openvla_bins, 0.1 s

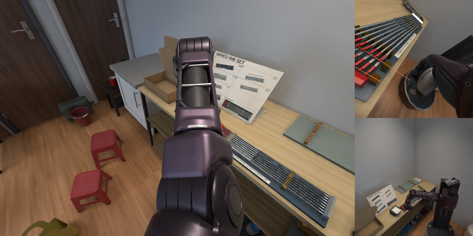R 151 145 668, 6 71 71, 61 53 -58, 4, tips 14 27 90, 15 52 91, 6 36 63, -8 33 55, -18 33 50. Base. Head -72 42. Camera 1331, 0 -74 -67

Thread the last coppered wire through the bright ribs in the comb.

132 126 130 128 128 128 14 128 128 128 128 128 128 128 128 128 128 128 128 128 128 128 128 128 128 128 128
